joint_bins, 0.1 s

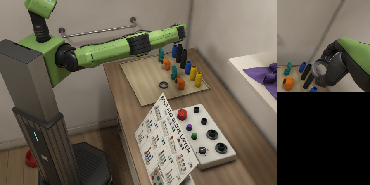R joints -20 117 83 25 119, 587 -455 350, 38 22 -90, 89 16 42, 52, tips 14 13 124, 24 79 125, 7 80 125, -10 43 56. Torso joints 688. Base. Camera -720 -998 1187, 63 39 -67, 51 -86 -2

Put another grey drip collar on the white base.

131 123 130 116 128 98 128 128 128 128 128 128 127 128 127 128 128 128 128 128 128 128
